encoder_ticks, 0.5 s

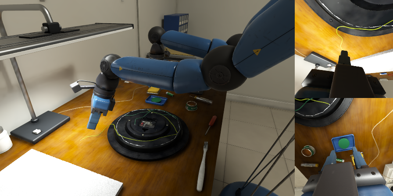R joints -9 31 72 0 -103 -81, 610 -135 89, 0 0 -100, 100 -1 0, 53. L joints -6 37 52 -18 -72 -132, 713 211 59, 33 25 -91, -63 77 -1, 0. Torso joints 656. Camera 319 600 428, 37 -81 -46, -91 -41 -2
1950,2402,2862,2048,880,1128,53,1977,2469,2644,1849,1227,551,0,656

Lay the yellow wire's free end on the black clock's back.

1951,2403,2860,2049,881,1127,53,1969,2509,2564,1889,1215,566,26,656
